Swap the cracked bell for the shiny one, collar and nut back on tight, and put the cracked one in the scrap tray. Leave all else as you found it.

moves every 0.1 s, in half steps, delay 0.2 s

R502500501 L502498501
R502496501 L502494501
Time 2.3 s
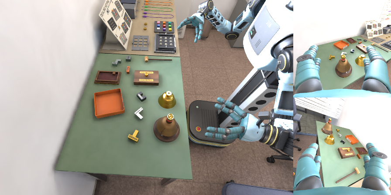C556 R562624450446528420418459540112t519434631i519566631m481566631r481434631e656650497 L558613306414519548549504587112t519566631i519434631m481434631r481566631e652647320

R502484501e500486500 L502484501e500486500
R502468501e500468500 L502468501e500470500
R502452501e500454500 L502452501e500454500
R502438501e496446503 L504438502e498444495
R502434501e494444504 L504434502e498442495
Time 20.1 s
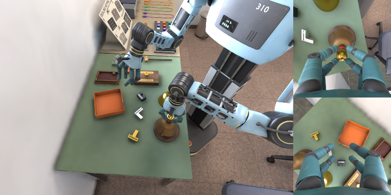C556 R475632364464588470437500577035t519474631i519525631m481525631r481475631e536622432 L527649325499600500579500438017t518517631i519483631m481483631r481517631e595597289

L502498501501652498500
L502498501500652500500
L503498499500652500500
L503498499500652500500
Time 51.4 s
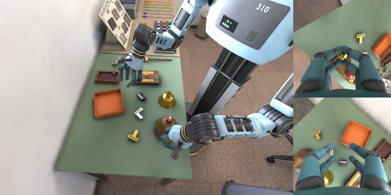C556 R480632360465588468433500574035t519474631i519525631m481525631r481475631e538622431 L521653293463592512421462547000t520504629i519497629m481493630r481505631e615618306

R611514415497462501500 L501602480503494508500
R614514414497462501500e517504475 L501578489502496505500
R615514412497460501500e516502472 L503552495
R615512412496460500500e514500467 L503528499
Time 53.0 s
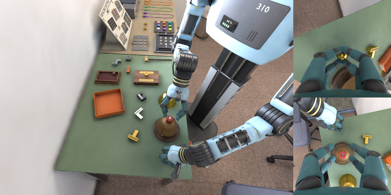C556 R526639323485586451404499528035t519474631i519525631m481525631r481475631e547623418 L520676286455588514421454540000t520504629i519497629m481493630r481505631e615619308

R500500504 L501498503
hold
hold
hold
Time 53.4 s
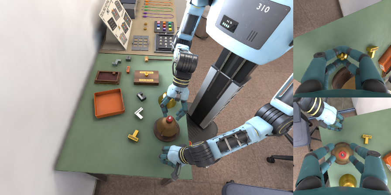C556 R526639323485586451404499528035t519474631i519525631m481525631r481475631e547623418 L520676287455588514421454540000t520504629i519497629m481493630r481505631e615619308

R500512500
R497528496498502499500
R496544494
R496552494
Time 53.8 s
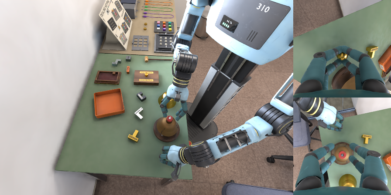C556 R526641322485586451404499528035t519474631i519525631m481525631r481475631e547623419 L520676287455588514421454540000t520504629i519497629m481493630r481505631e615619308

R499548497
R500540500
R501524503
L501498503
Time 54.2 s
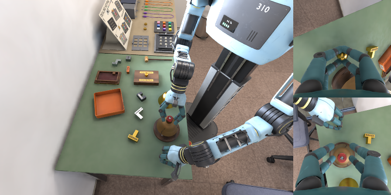C556 R525648321485586451404500529035t519474631i519525631m481525631r481475631e548624420 L520676287455588514421454540000t520504629i519497629m481493630r481505631e615619308

hold
hold
hold
Rt500505500i500494500m500494500r500506500
hold
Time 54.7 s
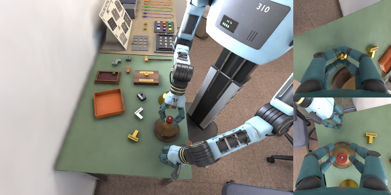C556 R525650321485586451404500528035t519474631i519525631m481525631r481475631e548624421 L520676287455588514421454540000t520504629i519497629m481493630r481505631e615619308

R499500502501498498500t500505500i500494500m500494500r500506500
Ri500496499m500496499r500504499
Rt500504498i500493497m500492497r500508497
R502496501t500507498i500489496m500488496r500513496
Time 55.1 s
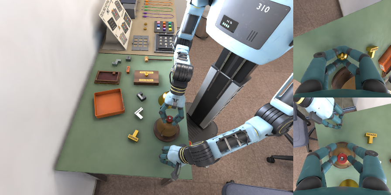C556 R525650321486586451404500528023t519480631i519519631m481520632r481479632e548624421 L520676287455588514421454540000t520504629i519497629m481493630r481505631e615619308

R501480503t500507497i500489496m500487495r500514495e491498496
R500460504e488498492
R496442513500502500500t500496502i500508503m500499500r500501500e487498491
R487436527500506500500e489498499
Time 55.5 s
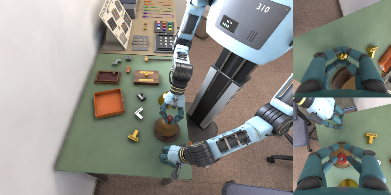C556 R525647322486586451404501528005t519487628i519508627m481519631r481481631e547624420 L520676287455588514421454540000t520504629i519497629m481493630r481505631e615619308

R468454560500516500500e495502529
R450480591500524500500m500498500r500503500e501506561
R439504615500530500500e506506588
R433522623500532500500m500497500r500504499
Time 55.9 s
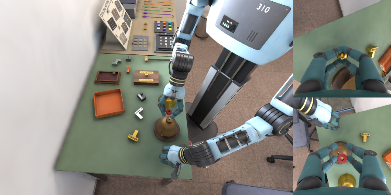C556 R520640331482586452407501536020t519482631i519518631m481520631r481480632e546624424 L520676287455588514421454540000t520504629i519497629m481493630r481505631e615619308

R435544617502530501500
R442568608502528501500m500496499r500504499
R457598583502522501500r500504499
R472620557502516501500m500495499
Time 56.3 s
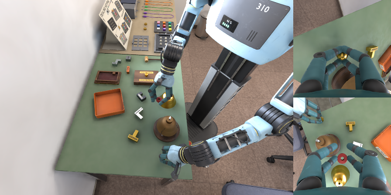C556 R511646347476586455413501549021t519482631i519518631m481521632r481480632e549624440 L520676287455588514421454540000t520504629i519497629m481493630r481505631e615619308

R486634533e522494537
R494634517m500495498e515496519
R500618509r500505498e510500507
R502598505m500494498e507500499
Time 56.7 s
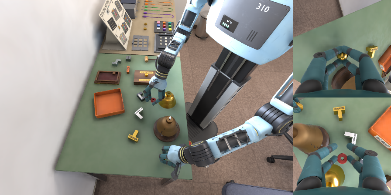C556 R507666354473586457416501555021t519482631i519518631m481520632r481480632e553623448 L520676287455588513421454540000t520504629i519497629m481493630r481505631e615619308

R503572504e504502496
R504550502e503502495
R504530502m500494498r500506498e502502496
Re501500498
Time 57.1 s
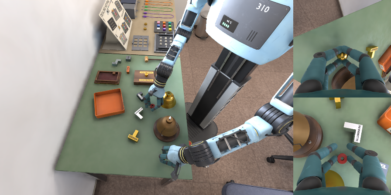C556 R507679355473586458417501555021t519482631i519518631m481520631r481480631e554623447 L520676287455588513421454540000t520504629i519497629m481493630r481505631e615619308

Rm500493498
hold
Rr500507499
Rm500493498
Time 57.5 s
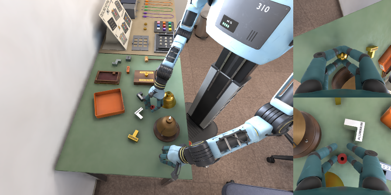C556 R507681355472586457417500555021t519482631i519518631m481520631r481480631e554623447 L520676287455588514421454540000t520504629i519497629m481493630r481505631e615619308

Rt500493500i500507500m500500499r500499499
Rm500501499r500498499
Rm500502499r500497499
Rm500503499r500497499
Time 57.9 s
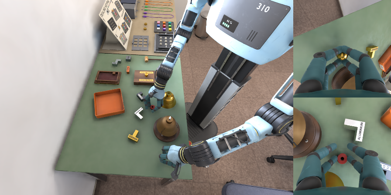C556 R507681355473586457416501555030t519477631i519523631m481520630r481479631e554623447 L520676287455588514421454540000t520504629i519497629m481493630r481505631e615619308

R502500501m500504500r500496500
Rm500504500r500496500
Rm500504501r500496501
Rm500504501
hold
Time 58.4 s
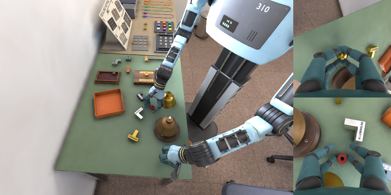C556 R507681355473586458417501555035t519475631i519525631m481524630r481475630e554623447 L520676287455588514421454540000t520504629i519496629m481493630r481505631e615619308

Rm500503501r500498501
Rm500503501
hold
R502498501m500503501
R502480501500498500500
R500454500503496499500m500502501
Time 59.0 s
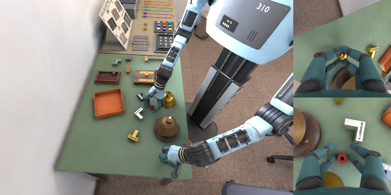C556 R507681355473586458417501555035t519475631i519525631m481526631r481474631e554623447 L520676287455588513421454540000t520504629i519496629m481493630r481505631e615619308

R500420500506492496500m500499500r500501500
R500390500510490494500m500498500
R500370500512488493500e455500482
R504360497515486492500
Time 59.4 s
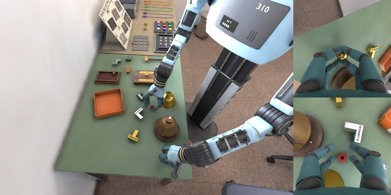C556 R507671355475588459415501552035t519475631i519525631m481527631r481474631e552623447 L520676287455588514421454540000t520504629i519496629m481493630r481505631e615619308

R512358481521480490500
R526366461528474489500
R544392433534468486500
R562422406540464486500
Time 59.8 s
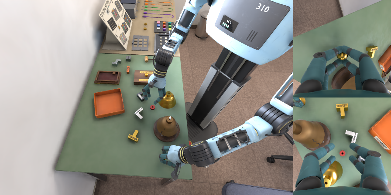C556 R508651353482592464411500546035t519475631i519525631m481526631r481474631e543623439 L520676287455588513421454540000t520504629i519497629m481493630r481505631e615619308

R574454387545460486500
R579478381544460488500e469446328
R571514392538464492500
R558546415529472495500
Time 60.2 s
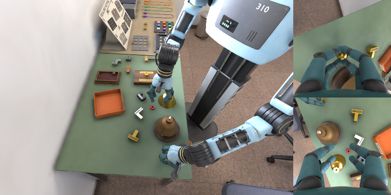C556 R519640336496599486403500524035t519475631i519525631m481526631r481474631e535619411 L520676287455588513421454540000t520504629i519496629m481493630r481505631e615619308

R537570447517482497500
R521580475507490499500
R508574493
R502560501
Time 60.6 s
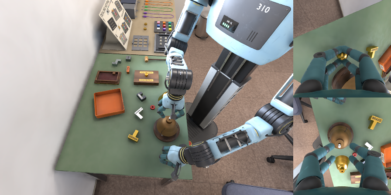C556 R526649325499600500401499512035t519475631i519525631m481526631r481474631e536613398 L520676286455588514421454540000t520504629i519497629m481493630r481505631e615619308

R501538503
R501520503
hold
hold
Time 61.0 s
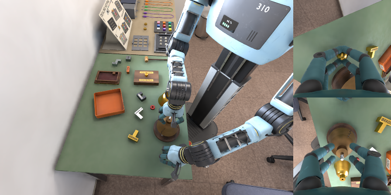C556 R526656324499600500401499511035t519475631i519525631m481526631r481474631e537614399 L520676287455588514421454540000t520504629i519497629m481493630r481505631e615619308

hold
hold
Rt500517500i500490501m500489501r500511501
Rt500521498i500483496m500483496r500517496
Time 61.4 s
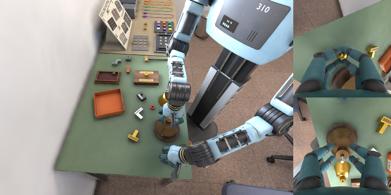C556 R527657324499600500401499511035t519475631i519525631m481526631r481474631e537614400 L520676287455588514421454540000t520504629i519496629m481493630r481505631e615619308

Rt500520497i500483495m500482495r500518495
Ri500483494m500482494r500518494
Rt500510497i500486495m500484494r500516494
Rt500511496i500486495m500483492r500516493
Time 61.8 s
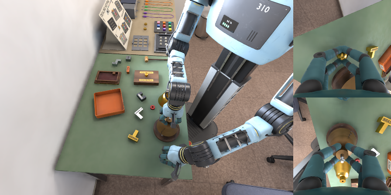C556 R527657324499600500401499511000t519494630i519509628m481512629r481489629e537614400 L520676287455588514421454540000t520504629i519497629m481493630r481505631e615619308

Rt499513494i500485494r500517491
Rt499514493i500485493
Rt498514491m500487493r500515492
Rt498515490r501514493
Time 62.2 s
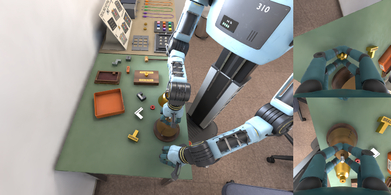C556 R527657324499600499401499511000t519496630i519508628m481509629r481491629e537614400 L520676287455588514421454540000t520504629i519497629m481493630r481505631e615619308

hold
hold
R500480504501500498500t499501499
R498460504t499502499
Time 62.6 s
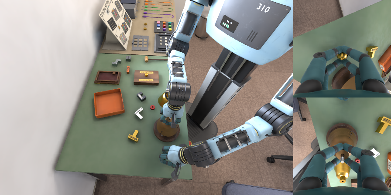C556 R527657324499600499401499511000t519497629i519508628m481509628r481492628e537615400 L520676287455588514421454540000t520504629i519497629m481493630r481505631e615619308

R501434503t499504498
R501414503t499508497i500487494
R499386502t498511495i500488494e453468479
R490370506500502500500t498514493e399438483
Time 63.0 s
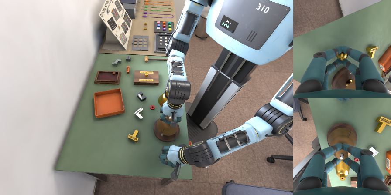C556 R526650324500600500401500511000t519494630i519506628m481508628r481491629e536614399 L520676286455588514421454540000t520504629i519497629m481493630r481505631e616619308

R463380522500510500500e371426503
R430406541503518499500e373426526
R401442556503526499500t500503498e386436551
R386468564501532498500t500505497e397440567
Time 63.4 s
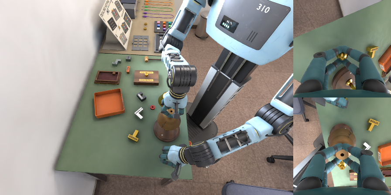C556 R523634325499600499401500514000t519496630i519507629m481508628r481492629e520605399 L520676286455588514421454540000t520504629i519497629m481493630r481505631e616619308

R378486567501534498500t499507495e406438576
R375494568501536498500t499510494e416434579
R372496568501536498500t498512493e428434578
R372498568500536500500t498514492e448446570
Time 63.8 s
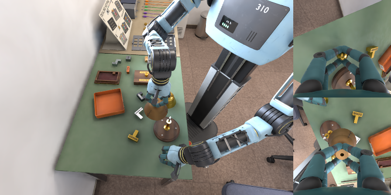C556 R503629336500600500405500532000t519495629i519507629m481508628r481492629e504595410 L520676287455588514421454540000t520504629i519497629m481493630r481505631e616619308

R372498568500536500500e464460560
R373498567500534500500e476472548
R374498565500534500500e483478539
R374500565499534502500t500503500e487480531
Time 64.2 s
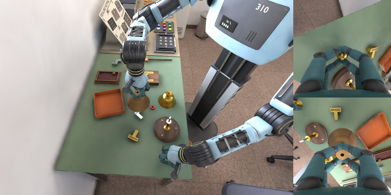C556 R482630347501600500414501551000t519496629i519507629m481508628r481492629e497588421 L520676287455588514421454540000t520504629i519497629m481493630r481505631e616619308

R377510564501534503500t499505499e489482522 L502498501
R381524564501534503500t499507498e492486512
R393548559501530503500t498510496e497494501
R408570550501526503500t498512494
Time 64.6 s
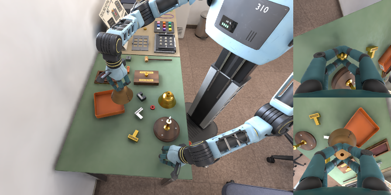C556 R464632356501600500423501564000t519495630i519507629m481508628r481492629e495585426 L520676287455588513421454540000t520504629i519497629m481493630r481505631e616619308

R432588538501518503500t498512493
R459596524501512503500
R482584513
R496564507
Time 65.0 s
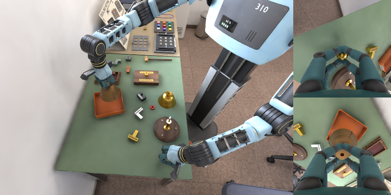C556 R448644364501600500433501574000t519496630i519508629m481508628r481492629e496587424 L520676287455588513421454540000t520504629i519497629m481493630r481505631e616619308

R504536502
R504514500499500502500
R504500500
hold
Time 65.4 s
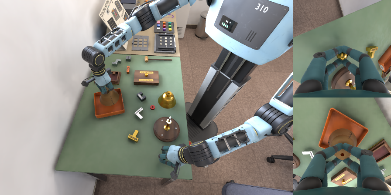C556 R447655365501600500435500576000t519496630i519508629m481508628r481492628e498589422 L520676287455588513421454540000t520504629i519496629m481493630r481505631e616619308

hold
hold
R501512494
R496530489501500503500
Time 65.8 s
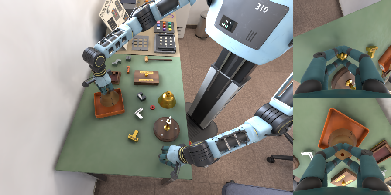C556 R447655365501600500435500576000t519496630i519508629m481508628r481492628e498589422 L520676287455588513421454540000t520504629i519496629m481493630r481505631e616619308

R495546487
R495550491
R500544496
R503534499
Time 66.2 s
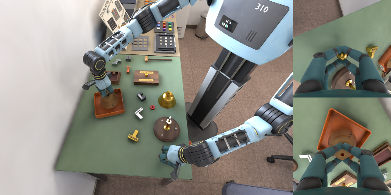C556 R446661364500600500435500576000t519496630i519508629m481508628r481492628e499590416 L520676287455588513421454540000t520504629i519497629m481493630r481505631e616619308

R505518503
hold
hold
R504498502
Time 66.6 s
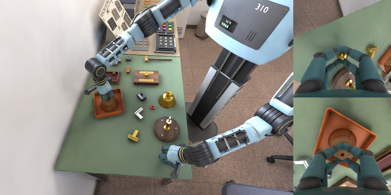C556 R445667363500600500435500576000t519496629i519508629m481508628r481493628e501590413 L520676287455588513421454540000t520504629i519497629m481493630r481505631e616619308

hold
hold
hold
R504504502t499505497i500493497m500494497r500507497
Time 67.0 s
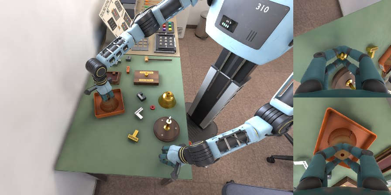C556 R445667363499600500435499576000t519496629i519508629m481508628r481493628e501590412 L520676287455588513421454540000t520504629i519497629m481493630r481505631e615619308

Rt500499500i500501500m500501500r500499500
Rt500497500i500503500m500502500r500498500
Rt500495500i500505500m500504500r500496500
Rt499484501i500512501m500512501r500489501 Li500508496
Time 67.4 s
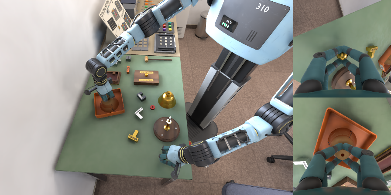C556 R445667363499600500435499576000t519495629i519509629m481509628r481491629e501590412 L520676287455588513421454540000t520504629i519496629m481493630r481505631e615619308

Rt499480501i500517502m500518502r500483502
Rt499482501i500518503m500520503
Rt500488500i500507501m500509502r500495501
Rt500499501i500500501m500499501r500500501
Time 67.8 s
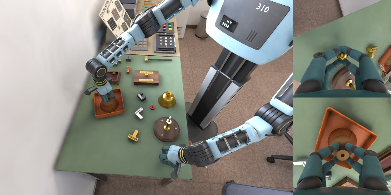C556 R445668363500600500435499576031t518476630i519523630m481524630r481477630e501590411 L520676287455588514421454540000t520504629i519496629m481493630r481505631e615619308

Rt500504501
Ri500497500
Rt500503500
hold
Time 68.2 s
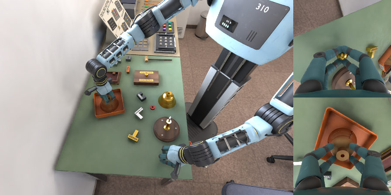C556 R445668363500600500435499576033t518475631i519524631m481524631r481477631e501590412 L520676287455588513421454540000t520504629i519496629m481493630r481505631e615619308

hold
hold
hold
R506496501
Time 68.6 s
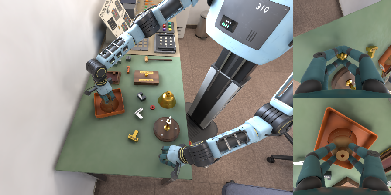C556 R445668363500600500435499576030t518477631i519523631m481523631r481477631e501590412 L520676287455588513421454540000t520504629i519496629m481493630r481505631e615619308

hold
hold
hold
hold
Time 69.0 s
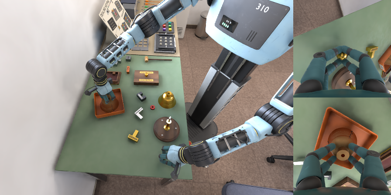C556 R446668363499600500435499576030t518477631i519523631m481523631r481477631e501591412 L520676287455588513421454540000t520504629i519496629m481493630r481505631e615619308

R504476502498500499500
R504452502496500498500
R513420504494498499500
R530402506491494500500
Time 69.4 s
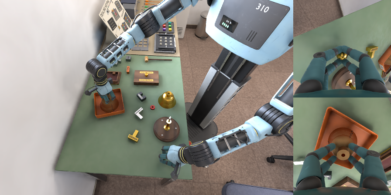C556 R446666363500600500435500576030t518477631i519523631m481523631r481477631e500590414 L520676287455588514421454540000t520504629i519496629m481493630r481505631e615619308

R568414511485486504500
R606438517479478507500
R635464520476472508500e519520637
R649480520474470507500
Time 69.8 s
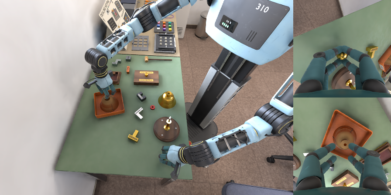C556 R451653363498600494431503573030t518477631i519523631m481523631r481477631e499592431 L520676287455588514421454540000t520505629i519496629m481493630r481505631e615619308

R656488519478470505500
R657494517482468505500
R657496515488468505500
R656498515496468504500
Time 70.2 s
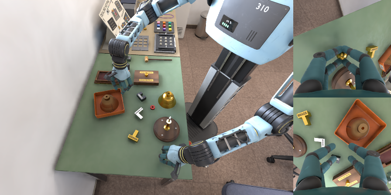C556 R474649366494598480420507560030t518477631i519523631m481523631r481477631e504594451 L520676287455588514421454540000t519505629i519496629m481493630r481505631e615619308

R657500513505468503500
R655502512513468500500
R653506511523468498500e507530468
R649508509529470496500e507538445
